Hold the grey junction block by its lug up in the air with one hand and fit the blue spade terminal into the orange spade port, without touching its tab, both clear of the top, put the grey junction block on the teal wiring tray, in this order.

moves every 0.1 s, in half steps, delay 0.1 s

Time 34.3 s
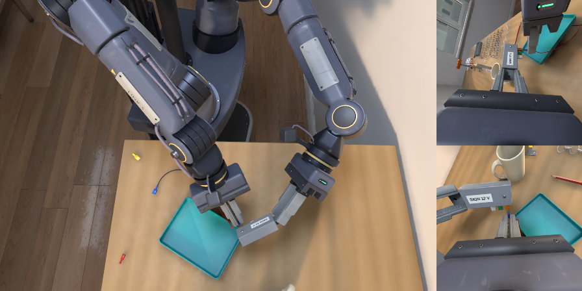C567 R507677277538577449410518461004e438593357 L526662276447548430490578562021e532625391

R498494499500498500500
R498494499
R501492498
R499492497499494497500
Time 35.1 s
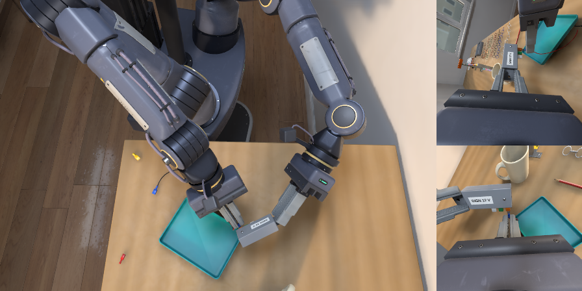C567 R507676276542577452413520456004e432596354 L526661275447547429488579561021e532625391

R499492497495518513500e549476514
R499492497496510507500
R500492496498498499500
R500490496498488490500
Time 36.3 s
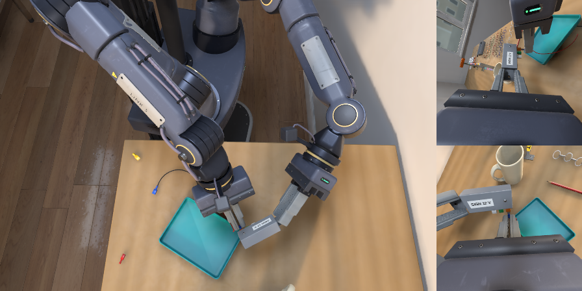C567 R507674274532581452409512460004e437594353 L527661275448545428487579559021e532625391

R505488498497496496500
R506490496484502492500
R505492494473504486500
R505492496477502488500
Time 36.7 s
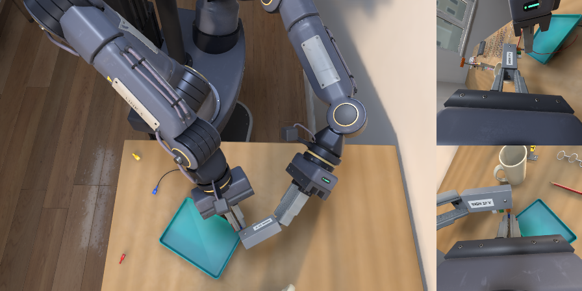C567 R508674274536579450410514458004e435595352 L527660275448546428487579559022e532625392

R504492500489500495500
R503490499502498501500
R502490501510498503500
R499498506509498500500
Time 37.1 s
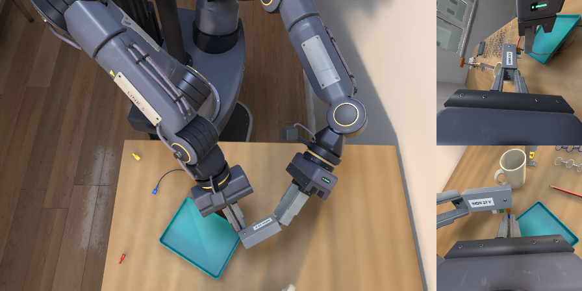C567 R508674274537577447410514458004e436594355 L527660275448546428487579559022e532625392

R498506513503502495500
R496510516501504494500
R494512515501504494500
R497508510
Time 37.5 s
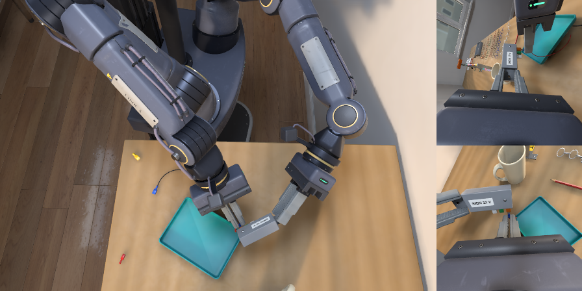C567 R507675276538578450410518460004e434595355 L526662276447548430489578562022e532625391

hold
hold
R498500504
R498500504502500501513
hold
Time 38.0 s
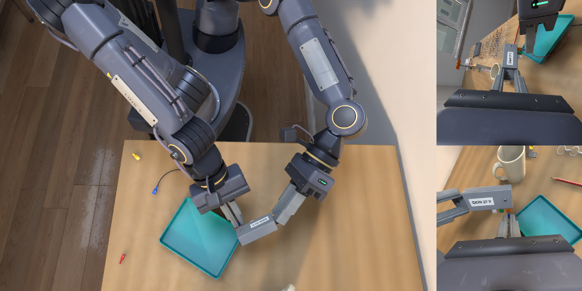C567 R507676276538577449410519460004e434595355 L526662276447549431490578562021e532626391

R498500504500500500500
hold
hold
hold
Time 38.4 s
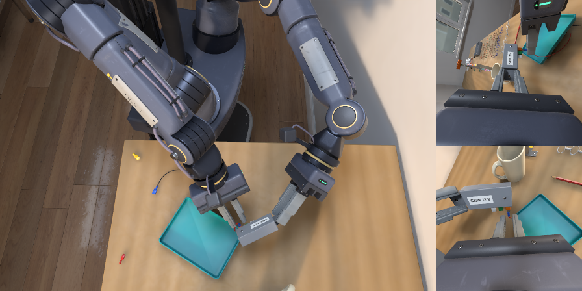C567 R507677277538577450410519461017e434595355 L526662276447548430490578562021e532626391

R499496502500500500516
R497494505
R495492509500500500514
R493490514502502496500
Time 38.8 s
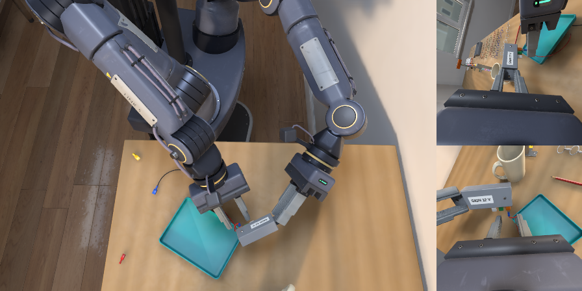C567 R506676277538578450410519461040e434595355 L526662276447548430490578562021e532625391

R490488515501506494511
R489486512504512488500
R493484510507518486511
R495486506510522480500
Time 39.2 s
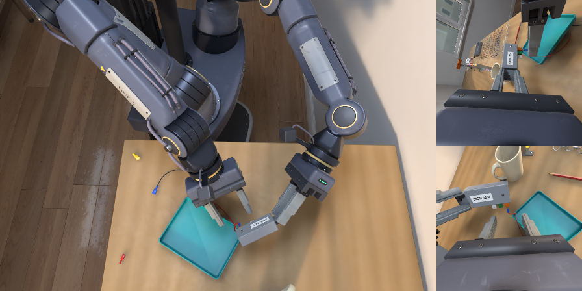C567 R505674279540576449409525467063e431597359 L526662276447548430490578562021e532625391

R496486500509524478511
R496486498510526476500 L498500504499500502500
R496486498510524476505 L497500505498498504500
R496486498510524476500 L497502505497494505500
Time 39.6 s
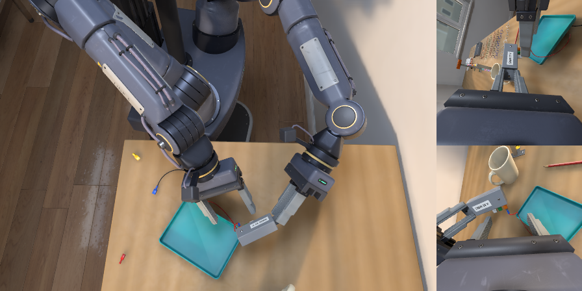C567 R504671279542574447410541485083e430598363 L526662276447548430489578561021e532625391

R496486498510526476500 L496502507496490507500
R497486496512526477500 L495506509495488511500
R498488495511524479500 L495506509494488512500
R499490493509526478500 L495508511495488511500
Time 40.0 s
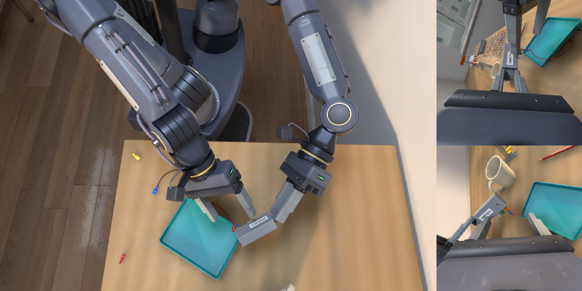C567 R504669278545570445418557505083e430598366 L525663277449542425479579558021e534622394

R501490494509526478500 L495506511495488511500
R499490493510526476500 L495506511495488511500
R499490493510524476500 L495506509495488511500
R499492493510524476500 L495506509495488511500
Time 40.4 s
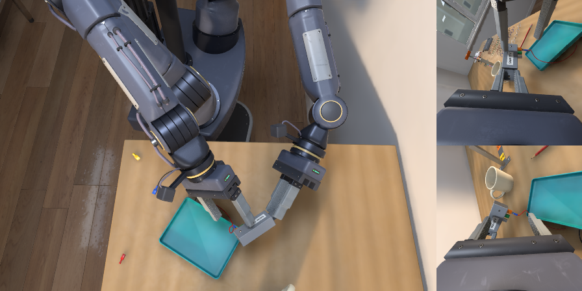C567 R504667276546567442431568524083e433597368 L524665278453535419469579553021e537620399

R499492493509524478500 L495506511494488512500
R499492493508522480500 L497506510495490511500
R500492496506520483500 L496504507497492510500
R499494497506514488500 L496502507499494506500
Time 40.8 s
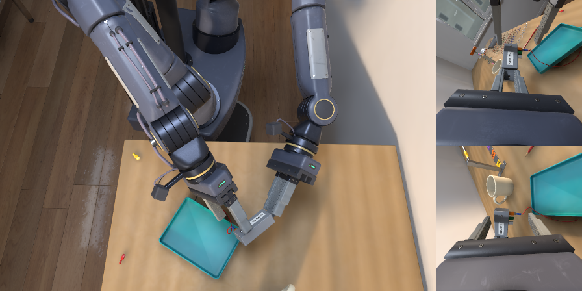C567 R504666274546564438448576539083e436596369 L524667280458529414458578547021e542620402

R498496499505510491500 L497500505498494504500
hold
R499498502
hold
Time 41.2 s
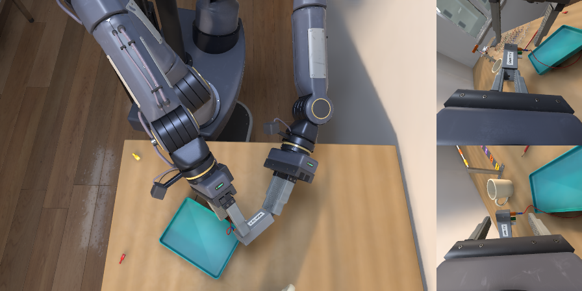C567 R504665273545563437455577545083e438595369 L523667280460527413455577545021e544621404

hold
R500500500500500500497 L498498504
R501502498
R504506493
R507510490501500498500
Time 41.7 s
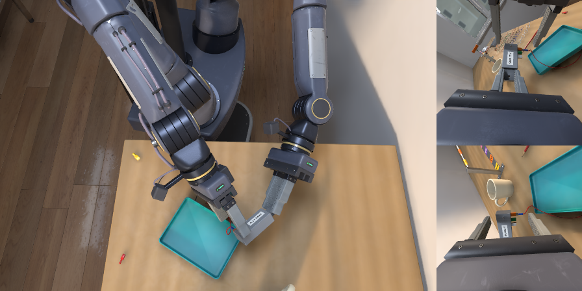C567 R504666273545563437455577545080e438594368 L523667281460527413455577545021e544620404

R507510490501500498497
R507510490
R504508493
R504506497
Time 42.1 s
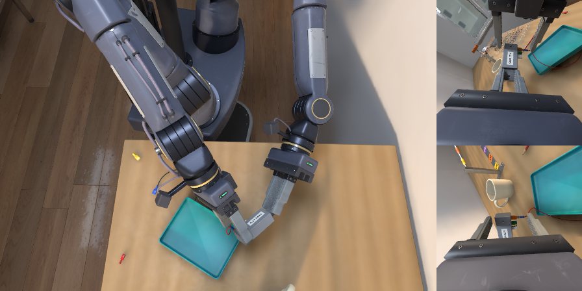C567 R506668270546563438455577545077e440593364 L523667281460527413455577545021e544620404

R500500500
R499498502
R499498502500500500489
hold
R499496502
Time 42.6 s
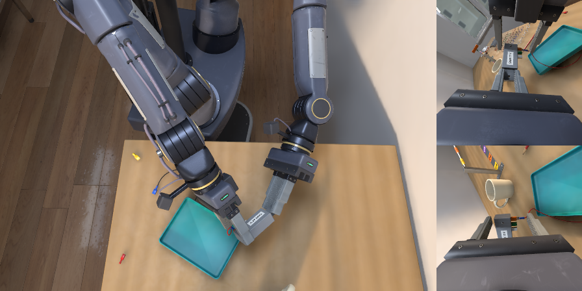C567 R507669270546563438455577545077e441592362 L523667280460527413455577545021e544620404

R499496502
hold
hold
R499498502500500500494
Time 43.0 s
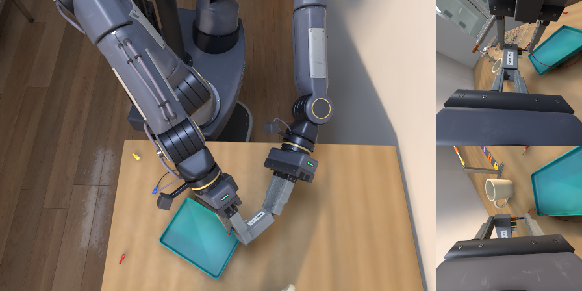C567 R507669270546563438455577545067e441592362 L523667280460527412454577544021e544621404

R500496500
hold
R502494501
R502496501499500497505
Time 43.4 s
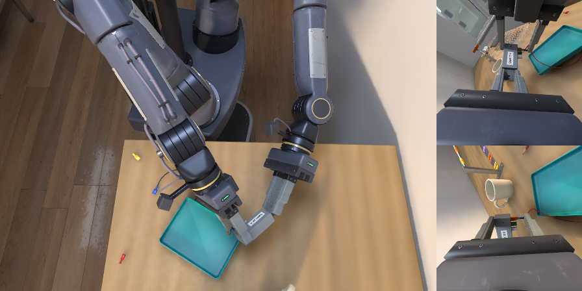C567 R507669269546564438454577545065e441592362 L523667280460527412454577544021e544621404

R500496500499500497490
hold
R499496502498500499460
R501496503498500499460
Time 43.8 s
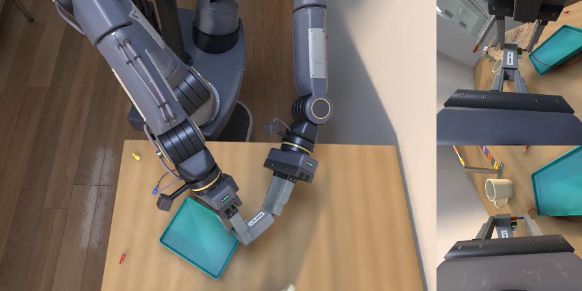C567 R507669269546564438455577546063e441592362 L523667280460527412454577544021e544621404

R501496503498500499460 L498500504
R499498502498500499460
R499498502499500497460
R499498502499500497460
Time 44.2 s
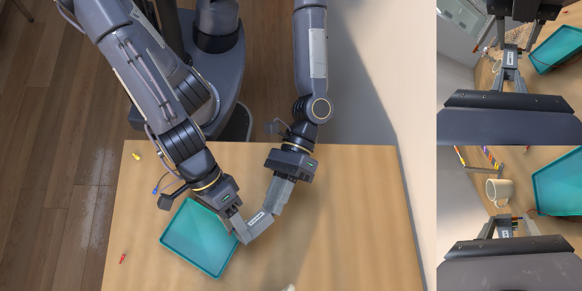C567 R507668269546564438455577545060e441592362 L523667280460527412455578544021e544621404

hold
hold
L498498504501500503500
hold
hold
hold
hold
hold
hold
hold
hold
hold
hold
hold
hold
hold
hold
hold
hold
hold
hold
hold
hold
hold
hold
hold
L498498504501500503500
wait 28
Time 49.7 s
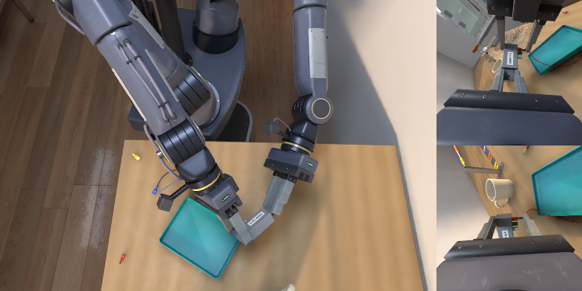C567 R507668269546564438455577545060e441592362 L523667280460527412455577544021e544621404

hold
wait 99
R499498502498502499520
hold
hold
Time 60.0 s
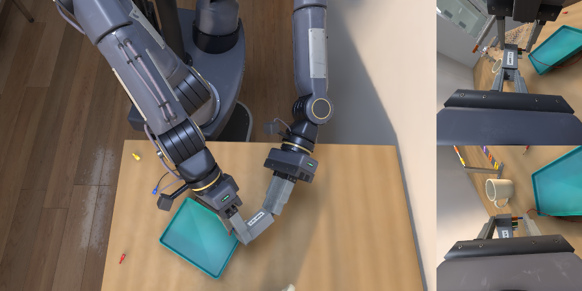C567 R507668269546564438455577545060e441592362 L523667280460527412454577544021e544621404

hold
hold
hold
R498498504500500500481
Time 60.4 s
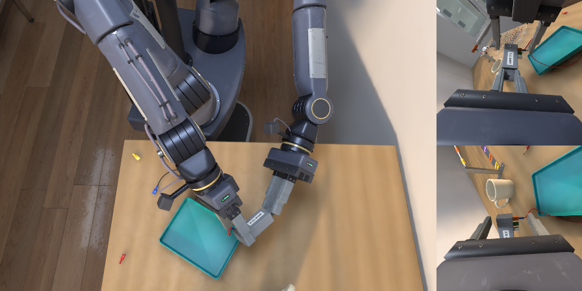C567 R507668269546563437455577545080e441592362 L523667281460527413454577545021e544620404

R496494507
R493490510 L499498502
R486482515500500500510 L499498502498500499500
R477472518500500500503
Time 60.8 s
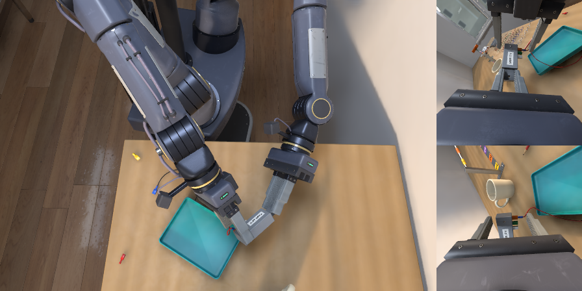C567 R506667270546563438455577545069e440593363 L523667280459527413454577545021e544621404

R464462513e465524543 L495500502502500501500
R450454506e458530542 L490502502503498504500
R437448492e452534532 L482504500507496508500
R430444480e456532516 L476510499513494514500
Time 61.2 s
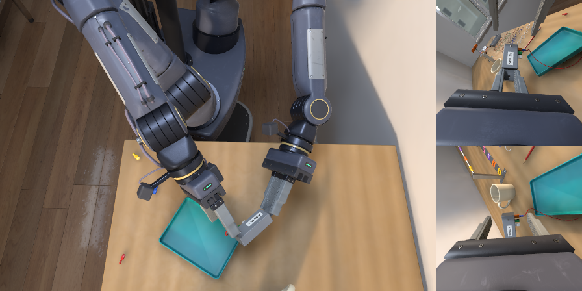C567 R498659272546563438455577545079e433598372 L522668280460527413452575545021e544621404

R423442471e461528507 L464514495518492518500
R423442470e466524501 L458516494521490520500
R430446471e473518495 L454518494524490524500
R437452474e481514493 L454518494526490524500
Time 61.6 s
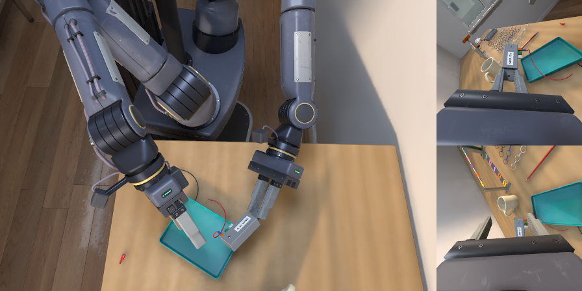C567 R482648266546563438455577545079e424604374 L515671279461534415440561552021e538618401

R451464482e488508494 L454520494526488524500
R468474488e492504494 L454520494526488524500
R485486494e496502495 L454520494525490526500
R494494499e499500497 L454522494525490526500
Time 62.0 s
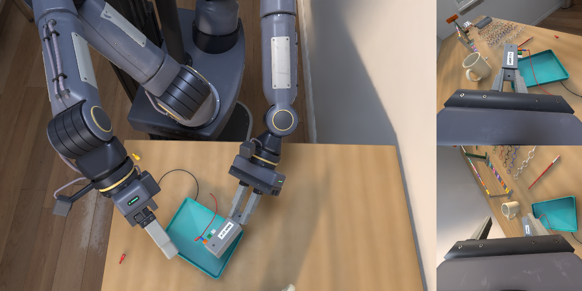C567 R473641262546563438455577545079e421606373 L505676277461543419427539556021e527616396

L454520494526488524500
L453520496524488524500
L457522496522490523500
L465528498519492521500
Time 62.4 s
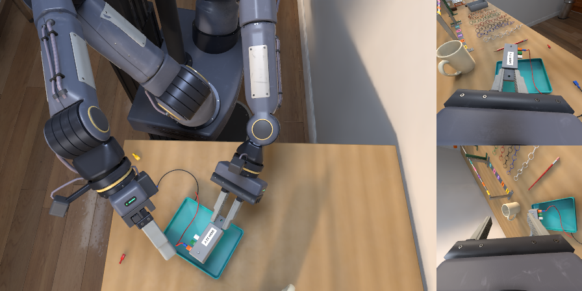C567 R473641262546564438455577545079e421606373 L495681276458550424418515555021e516616391

L477532502514494516500
L487536507510494512500
L496530507506498505500
L501526507
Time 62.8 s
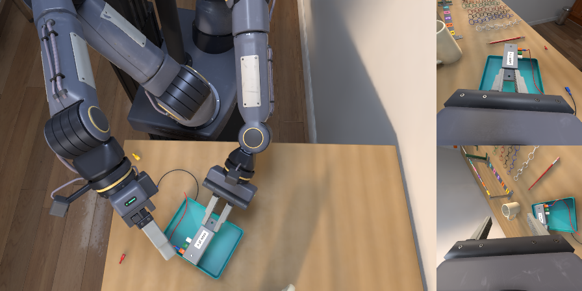C567 R473641262546563438455577545079e421606373 L491688276456553427414500552021e512619388

L504512505500500500500
L503504504
hold
hold
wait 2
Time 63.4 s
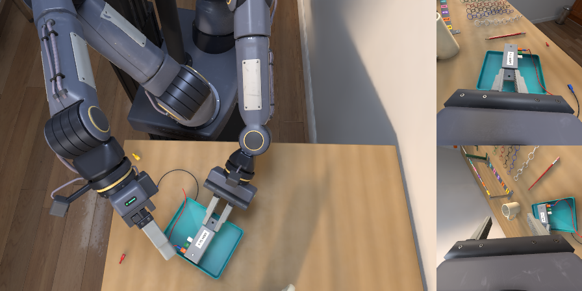C567 R473641262546563438455577545079e421606373 L491690276456553428414500552021e514620387

L502498501
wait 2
L503504504
L503512504
L503520504
L503524504
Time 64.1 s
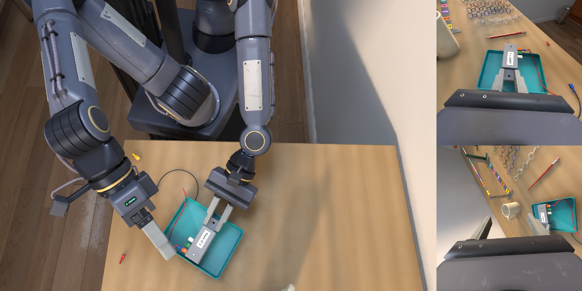C567 R473641262546563438455577545079e421606373 L492692276456553428414500552021e514621387

L503524504
L501520503
L501514503
L501508503
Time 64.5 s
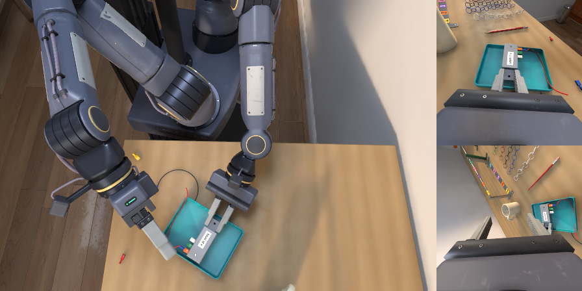C567 R473641262546563438455577545079e421606373 L492697277456553428414500552021e517624386

hold
hold
L499500502500500500515
hold
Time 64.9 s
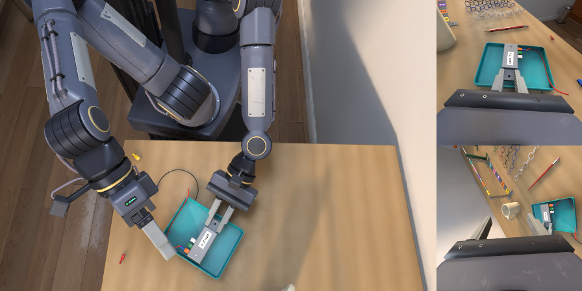C567 R473641262546563438455577545079e421606373 L492698277456553427414500552021e517624385

hold
hold
hold
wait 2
L502494505
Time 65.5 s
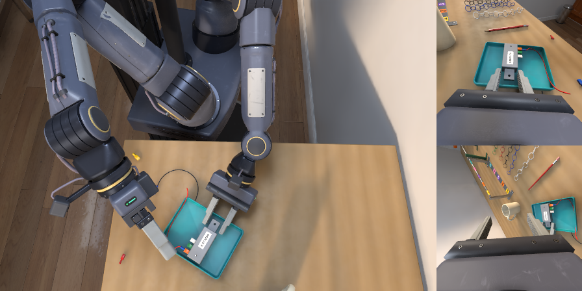C567 R473641262546563438455577545079e421606373 L492698277456553428414500552036e517624385

L503486508500500500505
L505474512
L508462515500500500509
L513444523
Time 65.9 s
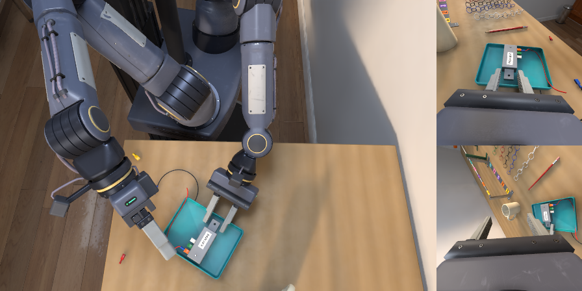C567 R473641262546563438455577545079e421606373 L493695278456553428414500552036e517622387

L517434529500500500504e487454534
L519420532
L518416534500500500505
L519420532
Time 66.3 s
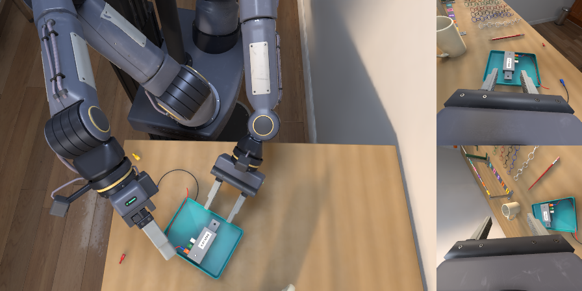C567 R473641262546563438455577545079e421606373 L496682283456553427414500552049e515613394

L517432529500500500504
L511452522
L506468514
L503484508
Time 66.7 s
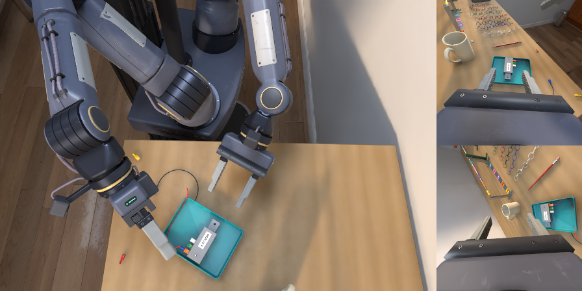C567 R473641262546563438455577545079e421606373 L499668289456553427414500551058e514605402

hold
hold
hold
hold
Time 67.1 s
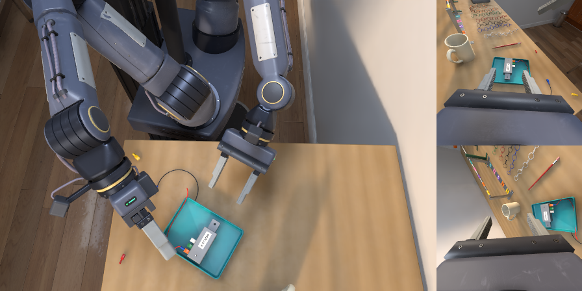C567 R473641262546563438455577545079e421606373 L500666289456553427414500551058e514604403

hold
L501498503
hold
hold
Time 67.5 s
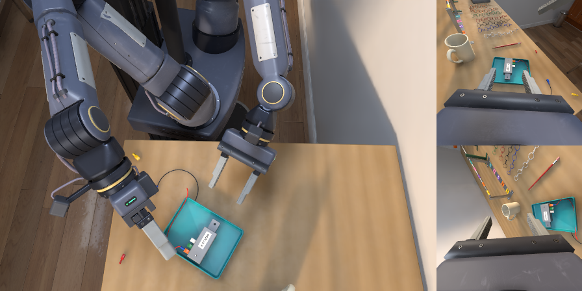C567 R473641262546563438455577545079e421606373 L500666289456553427414500551058e514604403

hold
hold
hold
hold
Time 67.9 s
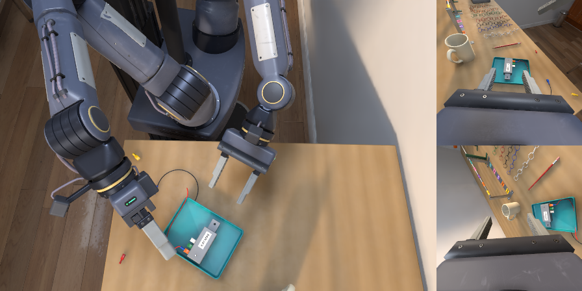C567 R473641262546563438455577545079e421606373 L500666290456553427414500551058e514604403

done
